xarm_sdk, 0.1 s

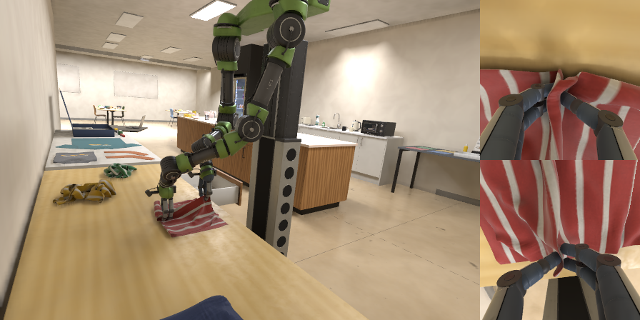R 271 2 878, 0 -1 -100, -6 -100 1, 0, tips 0 -7 141, 12 9 144, -12 9 145. L 452 -1 816, 0 5 -100, -4 -100 -5, 0, tips 0 7 141, 12 -10 145, -12 -11 145. Base. Camera 784 1032 1309, -54 -81 -21, -84 54 7
right.set_servo_cartesian([271.3, 2.4, 878.0, 179.7, -0.1, -3.2])
right.set_gripper_position(0)
right.move_thumb(0.0, -6.7, 141.2)
right.move_index(11.5, 9.1, 144.4)
right.move_middle(-11.5, 9.4, 144.6)
left.set_servo_cartesian([452.4, -1.1, 816.5, -176.9, -0.1, -2.6])
left.set_gripper_position(0)
left.move_thumb(0.0, 6.7, 141.4)
left.move_index(11.5, -9.8, 144.9)
left.move_middle(-11.5, -10.6, 144.9)
base.move(0.0, 0.0, 0.0)

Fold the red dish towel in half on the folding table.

right.set_servo_cartesian([271.4, 2.4, 877.9, 179.8, -0.1, -3.2])
right.move_thumb(0.0, 11.1, 131.3)
right.move_index(11.5, -6.1, 137.3)
right.move_middle(-11.5, -7.5, 136.7)
left.set_servo_cartesian([452.1, -0.5, 819.9, -177.0, -0.1, -2.5])
left.move_thumb(0.0, -11.0, 131.4)
left.move_index(11.5, 8.0, 136.7)
left.move_middle(-11.5, 7.4, 136.9)
base.move(-0.1, -0.1, 0.0)
